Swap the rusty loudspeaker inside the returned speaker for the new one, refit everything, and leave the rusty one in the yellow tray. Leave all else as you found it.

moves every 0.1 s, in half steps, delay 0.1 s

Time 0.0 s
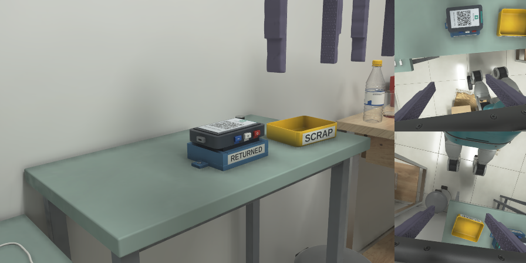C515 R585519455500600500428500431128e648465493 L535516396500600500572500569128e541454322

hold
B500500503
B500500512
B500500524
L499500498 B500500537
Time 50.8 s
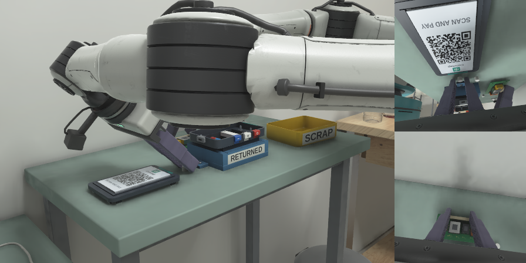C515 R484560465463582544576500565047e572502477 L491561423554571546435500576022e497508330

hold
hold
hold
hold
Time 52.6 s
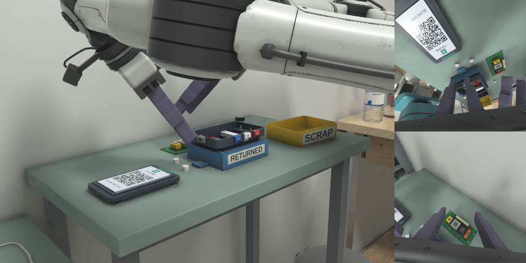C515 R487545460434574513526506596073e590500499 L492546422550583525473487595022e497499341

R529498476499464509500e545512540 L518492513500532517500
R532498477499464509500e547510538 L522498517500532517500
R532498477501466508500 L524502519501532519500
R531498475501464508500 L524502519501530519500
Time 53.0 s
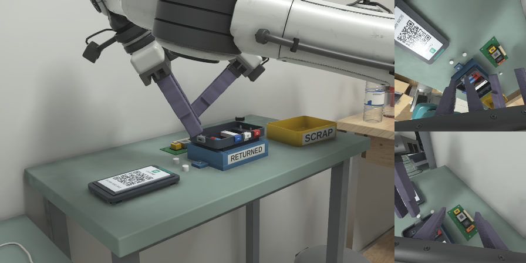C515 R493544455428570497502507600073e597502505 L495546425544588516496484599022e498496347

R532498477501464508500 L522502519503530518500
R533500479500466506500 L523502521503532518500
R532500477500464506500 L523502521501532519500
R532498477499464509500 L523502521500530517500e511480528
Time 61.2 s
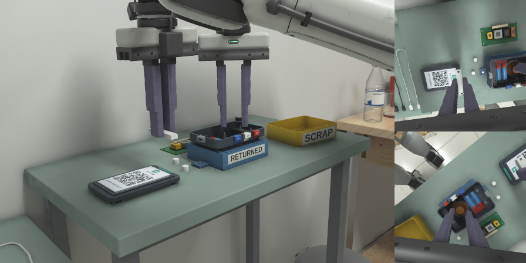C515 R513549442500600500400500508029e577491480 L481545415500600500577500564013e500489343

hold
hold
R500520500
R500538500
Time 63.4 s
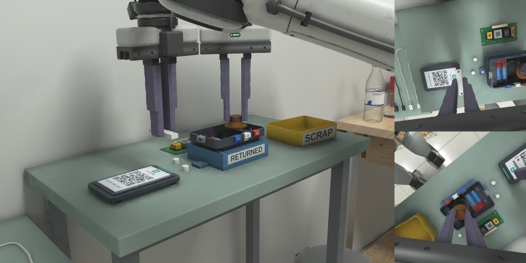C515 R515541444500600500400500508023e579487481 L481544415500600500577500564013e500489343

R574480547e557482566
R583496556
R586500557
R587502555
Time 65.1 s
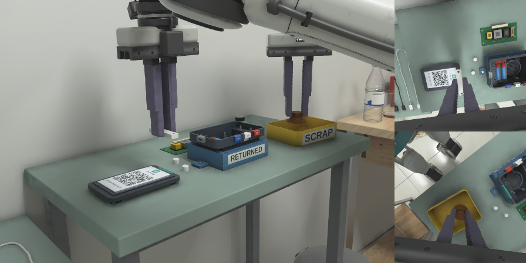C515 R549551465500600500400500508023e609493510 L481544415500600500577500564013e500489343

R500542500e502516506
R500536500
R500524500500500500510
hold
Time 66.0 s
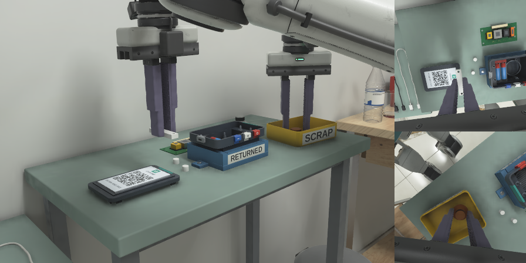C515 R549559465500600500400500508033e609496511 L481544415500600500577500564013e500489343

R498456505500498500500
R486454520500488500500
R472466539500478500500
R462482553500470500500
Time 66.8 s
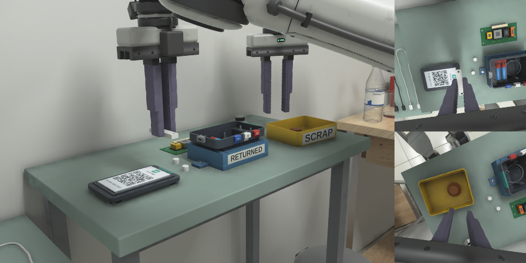C515 R540550480500600499402500480033e607496510 L481544415500600500577500564013e500489343

R458502563502464499500e479500489
R455502562503464501500
R457500561501464502500
R459502561501466502500
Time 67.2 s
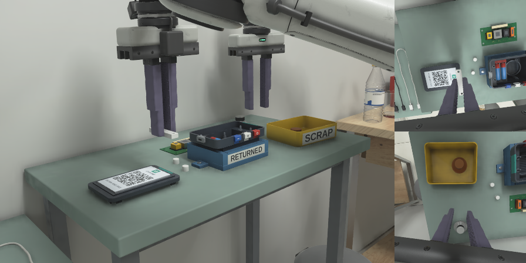C515 R530550493501600499411500455033e602497508 L481544415500600500577500564013e500489343

R463506555501468502500
R473516536503478501500
R486524518503490501500
R494518507
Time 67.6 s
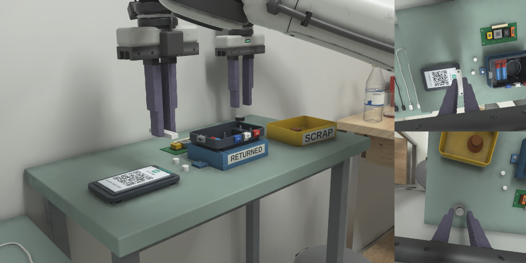C515 R522553505501600499423500436033e596499504 L481544415500600500577500564013e500489343

hold
R500500500
hold
hold
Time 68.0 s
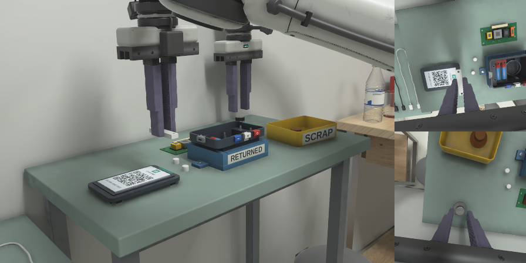C515 R522554505500600500423500436033e596500504 L481544415500600500577500564013e500489343

hold
R502512499500498500500
R504526499
R504530499
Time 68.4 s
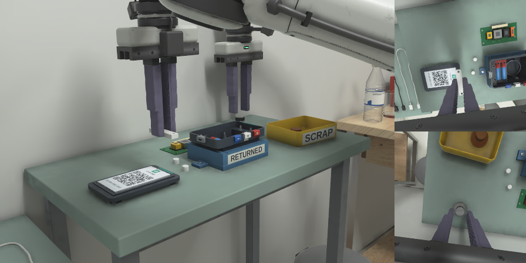C515 R522556505500600500424500435033e596500505 L481544415500600500577500564013e500489343

R502524499
hold
R500504500
R500500500500500500467
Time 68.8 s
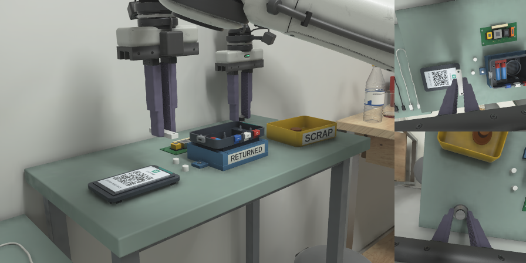C515 R523560505500600500424500435033e597502506 L481544415500600500577500564013e500489343

hold
hold
hold
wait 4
R500476500500504500500
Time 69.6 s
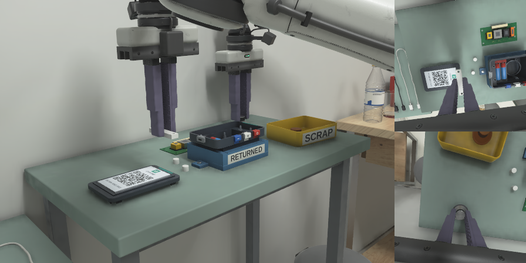C515 R523560505500600500424500435023e597502506 L481544415500600500577500564013e500489343

R499452498500508500500
R498430488500518500500
R496426474500528500500
R491448443500532500500
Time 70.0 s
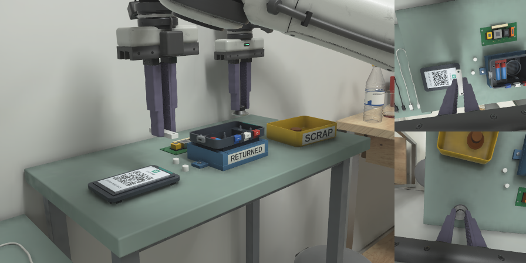C515 R522551504500600500419500441023e596498504 L481544415500600500577500564013e500489343

R488480413500532500500
R485498399500530500500
R484500397500530500500
R486500396500530500500e471486468
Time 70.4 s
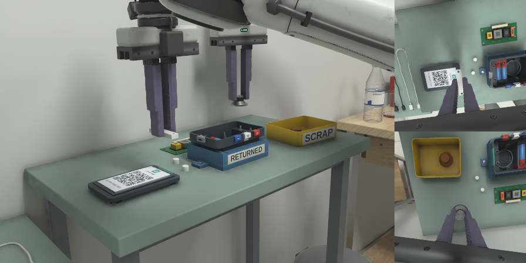C515 R520544485500600500407500464023e591494498 L481544415500600500577500564013e500489343

R487500398498530501500e468488465
R487500398498532501500e469492463
R485500399498532501500e466488455
R485500399500530500500
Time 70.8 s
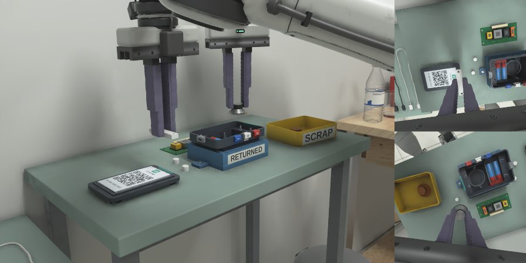C515 R516544462500600500401500487023e584491489 L481544415500600500577500564013e500489343

R485500405500528500500
R490500424498522501500
R493498449498516501500
R497498475
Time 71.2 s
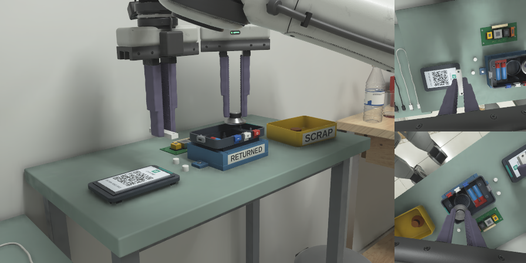C515 R514545445500600501400500504023e578490481 L481544415500600500577500564013e500489343

R497500493
hold
hold
hold
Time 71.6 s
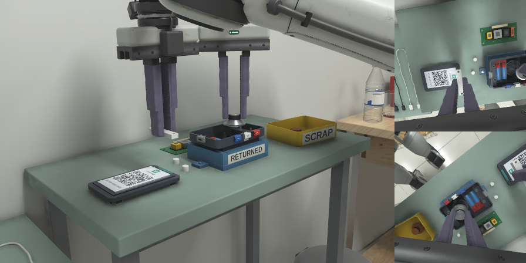C515 R513544442500600500400500507023e577489479 L481544415500600500577500564013e500489343

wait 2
R500522500
R500546500
R500552500
R501544502
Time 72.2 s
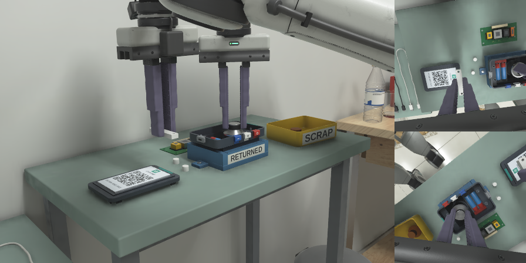C515 R513551442500600500400500507023e577492480 L481544415500600500577500564013e500489343

R500532500
R500522500
R500512500
hold
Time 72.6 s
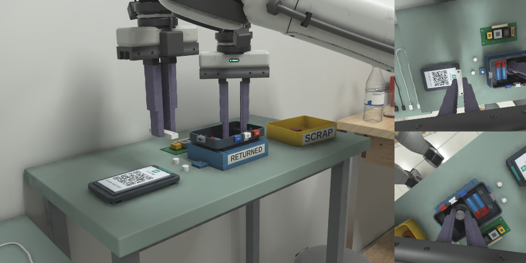C515 R513557442500600500400500507023e577495482 L481544415500600500577500564013e500489343

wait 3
R500502500500502500510
R500502500500502500506
R500502500500500500500
hold
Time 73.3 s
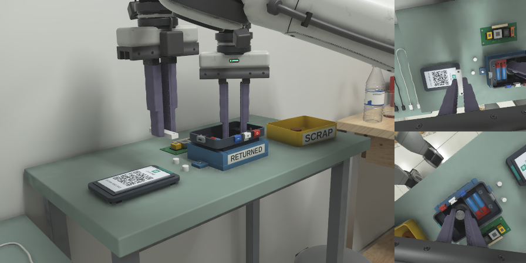C515 R513557442500600500400500508023e577495482 L481544415500600500577500564013e500489343

hold
hold
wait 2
R500476500
R500450500500502500500
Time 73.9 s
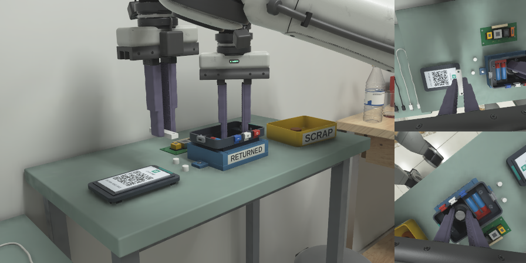C515 R513557442500600500400500508029e577495482 L481544415500600500577500564013e500489343

R500440500498514505500
R498444505497526510529
R496460519495532510500
R499478530495536510500
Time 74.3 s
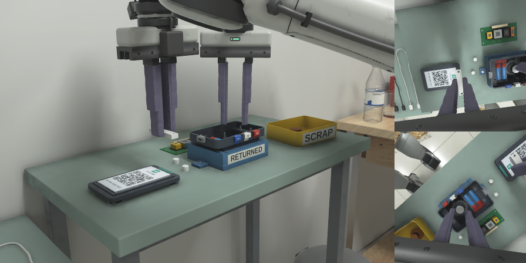C515 R513545443495600499402495521029e580489483 L481544415500600500577500564013e500489343

R500492545496536512500
R501498553496536512500
R500500556495536510500
R500500556497536510500 L503500503
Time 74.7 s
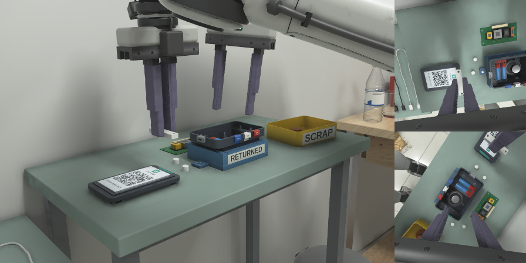C515 R513543451487599498411489544058e586489490 L481544415500600500577500564013e500489343

R500500556498536511500 L516500515
R500498556496536512500 L536500531
R501498558496536512500 L557500549
R501500558496536512500 L572500560
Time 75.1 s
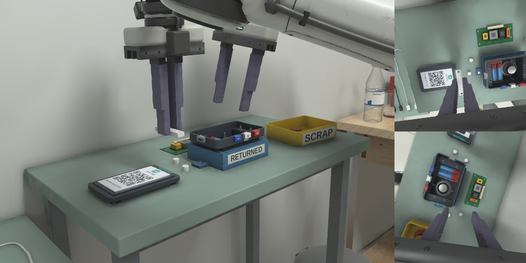C515 R513543465477597500430483569058e595489500 L486544419500600500577500564013e501488348

R502500555495534510500 L581500566e512484555
R502500557497534510500 L581500567e516482560
R501498558498536511500 L579500566e519486561
R499498554498534511500e532496518 L573502562
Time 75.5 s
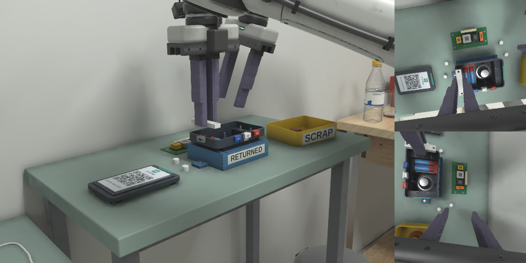C515 R513543478470595505452480586058e602490505 L503544434499600500577501564013e504485361

R501498542497526510500 L553512544
R501498530498518505500 L529520525
R501500513499510503500 L510516509
R500502504
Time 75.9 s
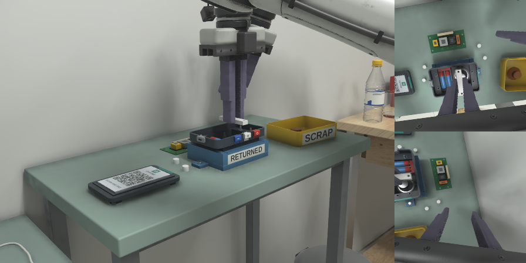C515 R514542485466593509468480593058e606490507 L513547442500600500577500564013e506485367

R500500500 L500502500
hold
hold
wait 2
L500512500
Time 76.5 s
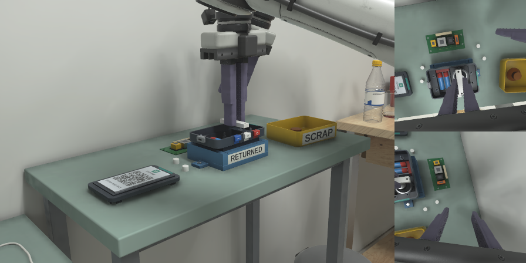C515 R513542486465593509470480593058e606490507 L513548442500600500577500564013e506485367

L500524500
L500526500
L500520500
L500518500
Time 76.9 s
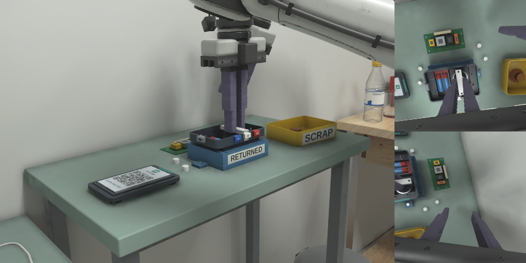C515 R513542486465593509470480593058e606490507 L513552442500600500577500564013e505487367

L500516500
hold
hold
hold
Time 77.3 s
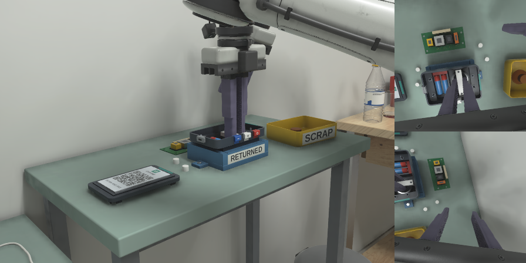C515 R513542486465593509470480593058e606490507 L513554442500600500577500564013e505488367

hold
hold
L500508500
L500514500
L500520500
L500526500
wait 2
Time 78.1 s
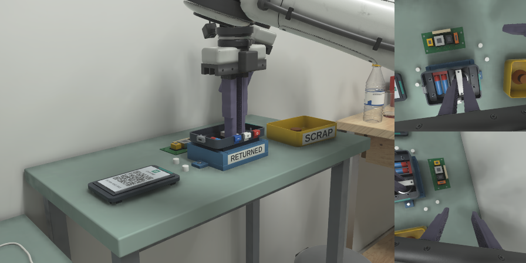C515 R514542486465593509470479593058e606490507 L513554442500600500577500564013e504489367

L500518500
L500510500
L500502500
L500496500
hold
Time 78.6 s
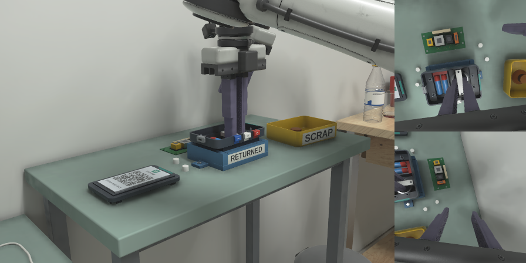C515 R513542486465593509470480593058e606490507 L513554442500600500577500564013e504489367

hold
L500496500
hold
hold
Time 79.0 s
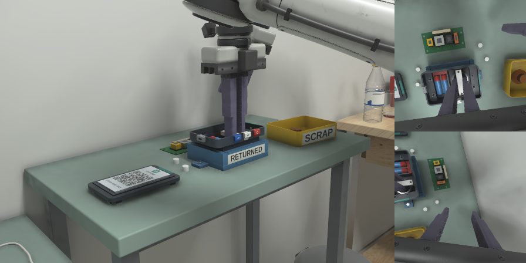C515 R513542486465593509470480593058e606490507 L514554442500600500577500564013e504489367

hold
L498502501
L500504500500500500510
L500504500500500500508
hold
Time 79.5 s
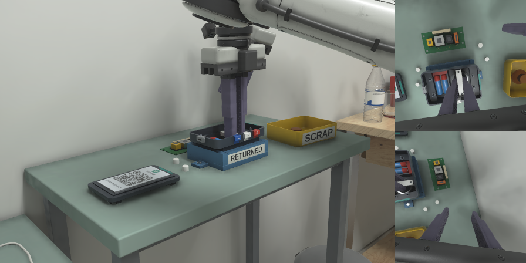C515 R513542486465593509470480593058e606490507 L513554442500600500577500564013e504489367

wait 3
L500500500
hold
hold
L500476500
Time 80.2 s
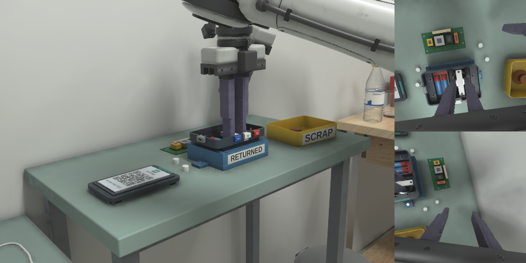C515 R513542486465593509470480593058e606490507 L513554442500600500577500564021e504489367

L497454499500498500500
R494500496499508503500 L493452494500488494500
R485500489498516505500 L489466487499478487500
R476500481498524507500 L485480484498472484500e496496484
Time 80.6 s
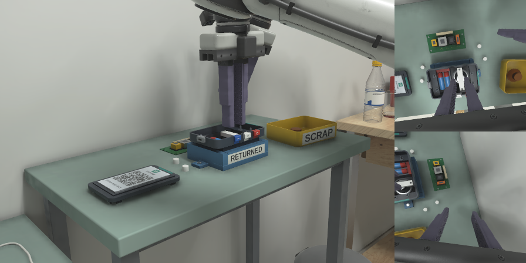C515 R513542486465593510472480594058e606490507 L513547441502600500574499567021e505486367

R471498479497530510500 L487492483497470482500
R468498478496534512500 L488498485499468481500
R468500478496534512500 L485500484499468481500
R468500478498534511500 L484500485499468481500
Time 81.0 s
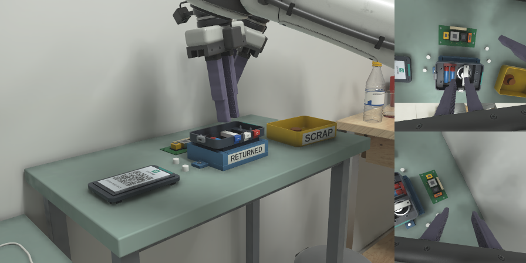C515 R506542481461590517498481598058e599488502 L509544438517599502554490584021e503488362

R470498477498534511500 L484500485497468482500
R470498477496534512500 L485498484497468482500
R471498479496534512500 L485498484499468481500
R471498479495534510500 L484498485499468481500
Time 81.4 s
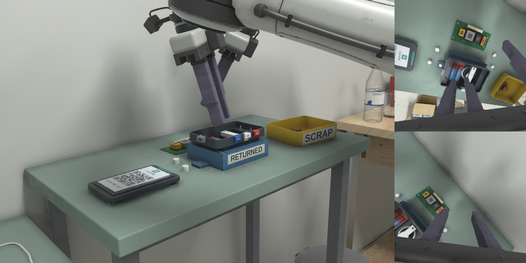C515 R500542476458588525524484596058e592486496 L506544434530595506530485594021e501491357

R470498477495534510500 L484498485499468481500
R470500477496534512500 L484498487499468481500
R470500477498534511500 L482498487497468482500
R471500479498534511500 L482498486497468482500e494508474
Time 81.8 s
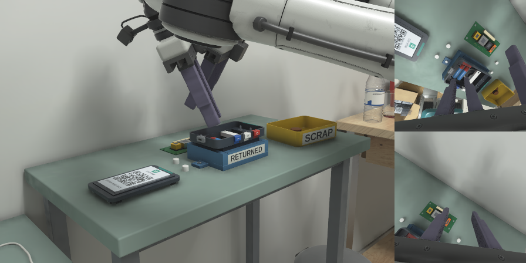C515 R494542472459585532546490588058e586486489 L503544431540591513507483598021e499494352

R471498479496534512500 L482498486499468481500e495508470
R475502480496534512500 L482498487499468481500e496508472
R478512483497532510500 L482500487499468481500e495514470
R482538486498522507500 L482498486499468481500
